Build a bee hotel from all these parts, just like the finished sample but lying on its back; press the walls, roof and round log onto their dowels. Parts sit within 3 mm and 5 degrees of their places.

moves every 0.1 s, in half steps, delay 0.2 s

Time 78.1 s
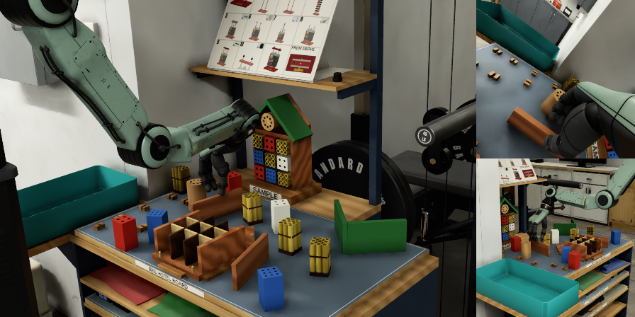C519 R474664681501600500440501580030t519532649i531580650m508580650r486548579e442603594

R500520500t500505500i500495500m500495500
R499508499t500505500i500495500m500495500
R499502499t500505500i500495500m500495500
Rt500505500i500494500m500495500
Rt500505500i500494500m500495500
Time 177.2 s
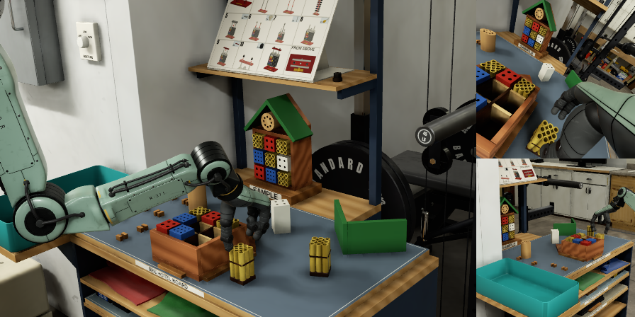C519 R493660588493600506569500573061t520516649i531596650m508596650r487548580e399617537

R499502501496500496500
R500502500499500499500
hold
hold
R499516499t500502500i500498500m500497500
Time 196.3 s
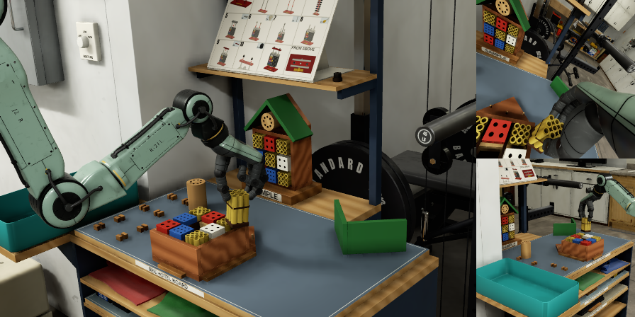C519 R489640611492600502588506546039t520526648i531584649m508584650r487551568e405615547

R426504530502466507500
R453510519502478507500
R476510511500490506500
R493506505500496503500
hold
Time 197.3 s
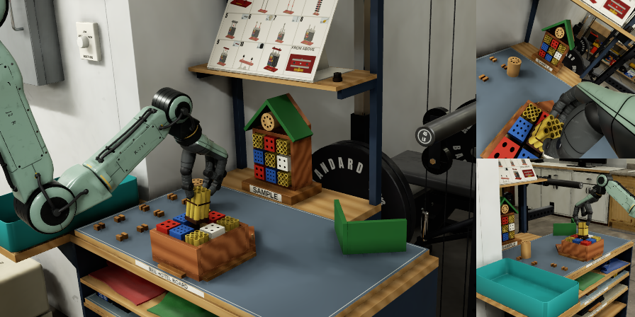C519 R468642619485599500568510573039t520526648i531584649m508584650r487551568e398616544

R514508499
hold
R501502501501498499500
R496508499501498496500
R493510499501500493500
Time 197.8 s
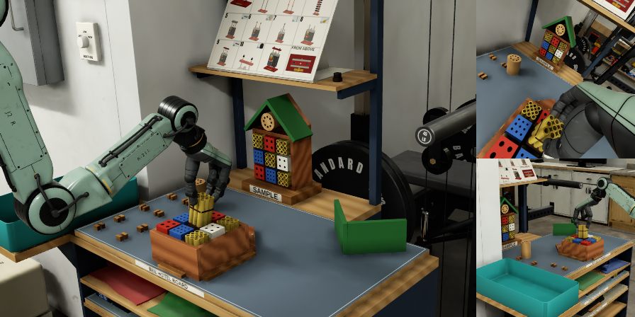C519 R470646619484599501567510573039t520526648i531584649m508584650r487551568e398616544

R494508500
R499502501500500497500
hold
hold
R486512498501500487500
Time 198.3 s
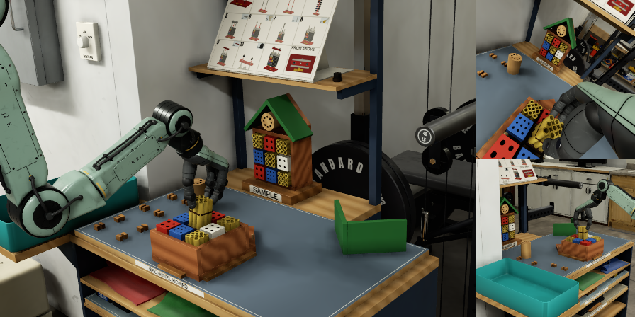C519 R469647619488599501567507574039t520526648i531584649m508583650r487551568e395617543

R474524498502500477500t500521496m500489497r500501499
R479534499501500484500
R493540499500500494500
R500538500
R500526500
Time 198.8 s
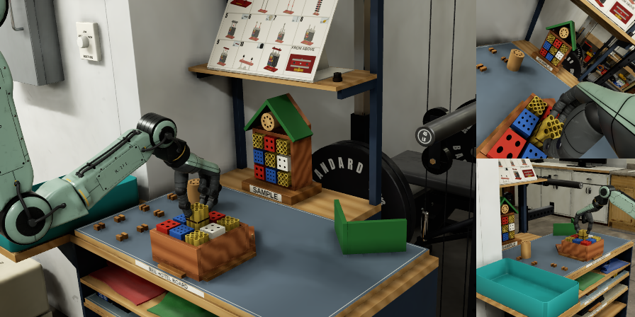C519 R466653618499600502568500574039t519526649i531583649m508583650r487552567e388618537

R500512500
R499502499
hold
hold
Rt501517496i499493498m500491497
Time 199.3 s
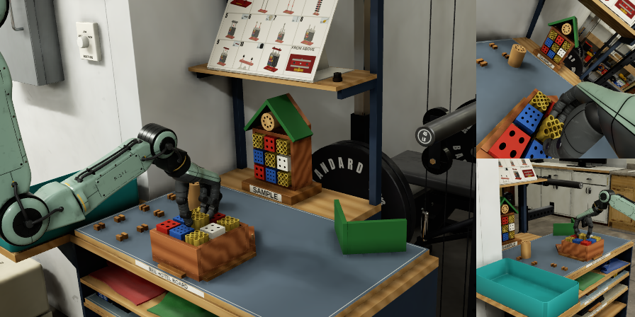C519 R466658618499600502568500574039t519526649i531583649m508584650r487552567e387618536

R500498500t500506499i500498499m500497499
R500496500t500499500i500501500m500501500
R500494500
Rt500499500i500501500m500501500
R500494503i500501500
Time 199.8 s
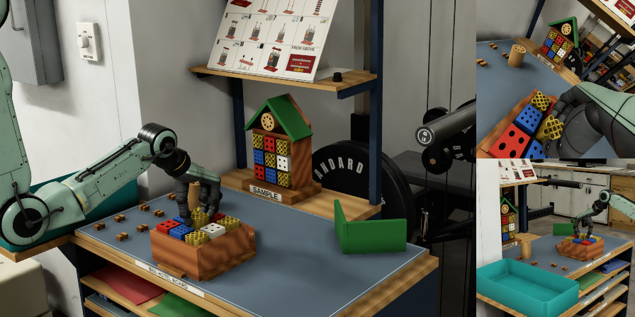C519 R466658618499600502568500574042t519524649i531585649m509585650r487552567e387618536

R499482507t500498500i500503500m500503500
R498474520500498500500t500494500i500507500m500507500r500499504
R495478553500492500500t501492500i500510501m500510500r500497507
R492486588499488499500t501491500i500511501m500511500r500497509
R491498611499486499500t501492500i500509500m500509500r500498508
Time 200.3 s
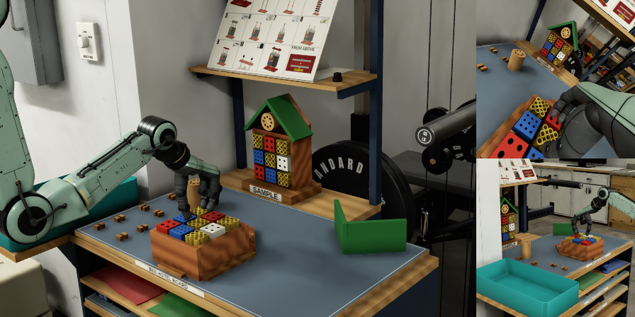C519 R466653622499600502567500574052t518520649i531590650m509590650r487551569e388618538

R490506621500484500500
R488508622500482500500r500500503
R490508621501482499500
R490508621503484500500
R488508619503484500500
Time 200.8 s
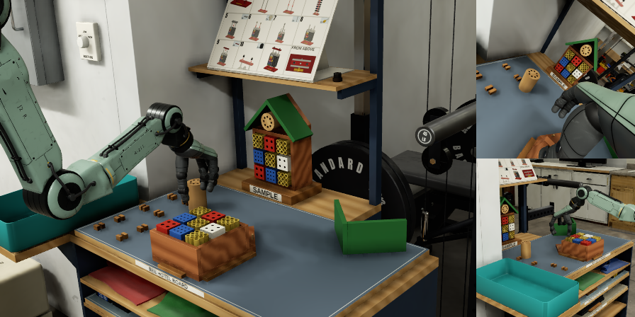C519 R463654654499600499555501584071t520511649i531601650m509601650r487548579e400614556

R489508615501484499500
R491508611501486499500
R490510600503486500500
R491512587503488500500
R495512571504490498500
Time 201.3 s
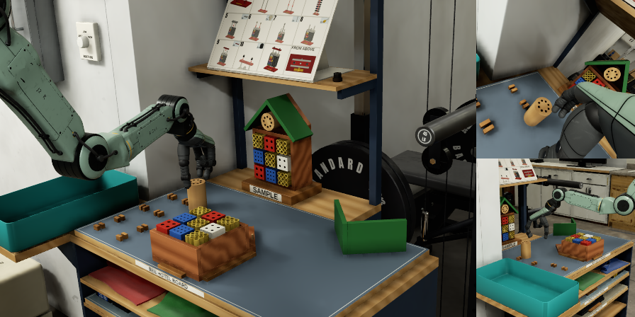C519 R460656686499600499542501591072t520511649i531601650m509601650r487548579e409603580

R498514550504494498500
R498514526501496499500
R500506508
hold
R501500499
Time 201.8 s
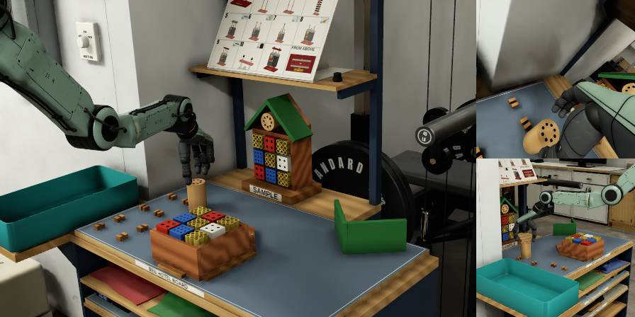C519 R458660700500600499535501594072t520511649i531601650m509601650r487548579e414591594

hold
R500512500t500504500i500496500m500497500
R501534499500502500500t500505500i500495500m500495500
R501542496t500505500i500495500m500495500
R500530497t500504500i500495500m500495500
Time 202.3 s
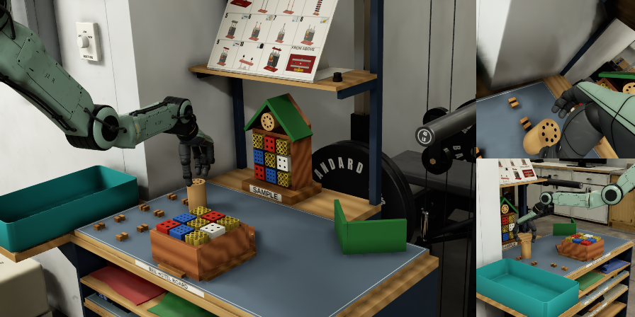C519 R459662700500600499535500594068t520512649i531599650m509600650r487548579e414591595

R500516500t500504500i500495500m500495500
Rt500504500i500495500m500494500
Rt500504500i500495500m500494500
Rt500499500i500495500m500494500
Ri500495500m500498500
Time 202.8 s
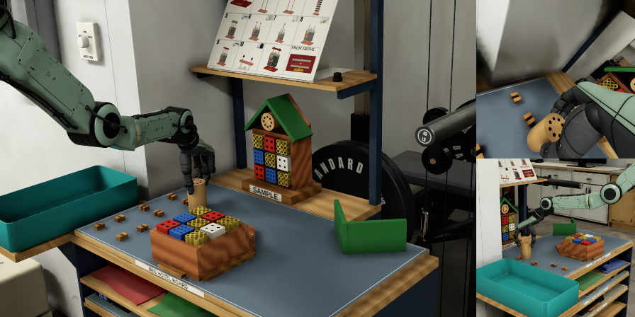C519 R459668700500600499536500593054t520518649i531591650m509591650r487548579e415590596

Rt500503499i499500500m500498499
Rt500512499i499498500m500497499r500500498
Rt501519498i499495499m499493498r500500496
Rt501519497i499492498m499492497
Rt501519497i499490498m500489497r500500496
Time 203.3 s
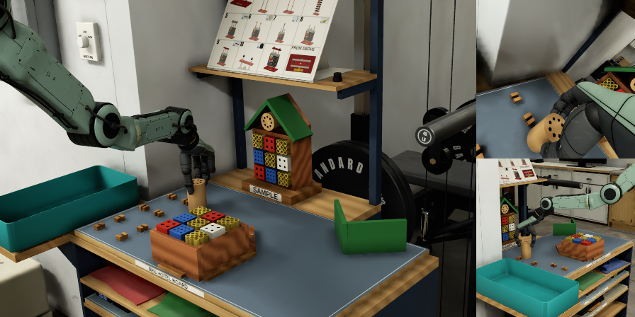C519 R459668700500600499536500593051t520519649i530589650m508588650r487548578e415590596

Rr500500497
R501494499t501519497r500500497
R503482494r500501497
R510468480500496500500
R521458457500492500500r500501497
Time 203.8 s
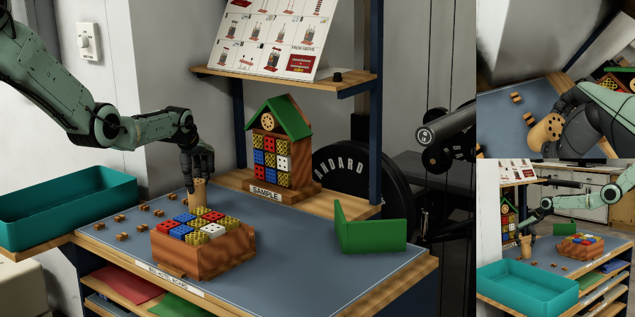C519 R459667700500600499536501593049t520520649i531588650m508588650r487548573e415590595

R530456438501488501500
R539462422500484500500r500501497
R543468415499484501500
R544472413499484501500
R544472413499482501500r500501499
